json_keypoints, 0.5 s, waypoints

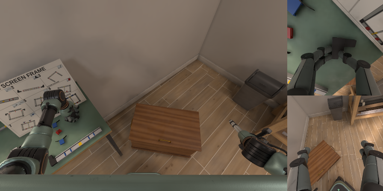R 336 -485 153, 50 -46 -73, -77 -63 -13, 126, tips 0 -75 146, 12 74 147, -12 74 147. L 491 426 18, 4 -1 -100, 96 -28 4, 15, tips 0 17 145, 12 -16 147, -12 -15 146. Base. Head 0 56. Camera 123 -1 801, 56 0 -83, 0 -100 0
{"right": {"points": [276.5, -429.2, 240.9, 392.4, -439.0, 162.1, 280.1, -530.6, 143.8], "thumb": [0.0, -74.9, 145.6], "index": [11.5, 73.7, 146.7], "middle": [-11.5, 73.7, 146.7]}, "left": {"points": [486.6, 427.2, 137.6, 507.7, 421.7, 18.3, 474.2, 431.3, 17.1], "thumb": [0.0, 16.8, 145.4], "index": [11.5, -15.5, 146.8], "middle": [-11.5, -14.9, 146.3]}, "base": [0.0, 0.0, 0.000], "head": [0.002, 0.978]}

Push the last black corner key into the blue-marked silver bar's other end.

{"right": {"points": [276.7, -428.8, 241.1, 392.6, -438.7, 162.3, 280.2, -530.3, 144.1], "index": [11.5, 73.6, 146.8], "middle": [-11.5, 73.6, 146.8]}, "left": {"points": [470.7, 403.4, 160.8, 496.5, 399.7, 43.2, 480.5, 412.5, 41.1], "thumb": [0.0, 7.2, 141.9], "index": [11.5, -8.1, 144.9], "middle": [-11.5, -9.7, 144.8]}}
